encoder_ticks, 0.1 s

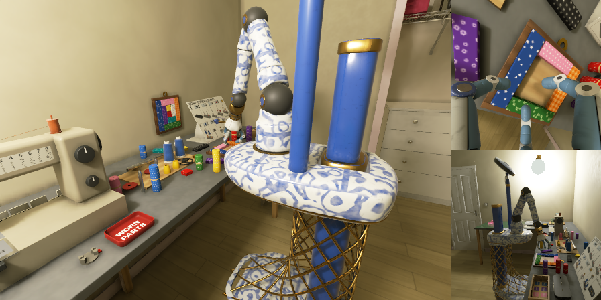R joints 46 29 8 135 -2 -5 51, 391 -243 84, 32 -17 -93, 0 -98 18, 57, tips 0 -35 137, 32 19 138, -32 18 138. Torso joints 583. Base. Camera -179 728 437, 50 -80 -34, -86 -51 -4
2569,2381,2139,3582,2027,1993,2624,57,0,-35,137,32,19,138,-32,18,138,583,0,0,2048

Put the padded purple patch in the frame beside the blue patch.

2652,2386,2236,3603,1932,2006,2556,57,0,-35,137,32,18,138,-32,18,138,583,0,0,2048
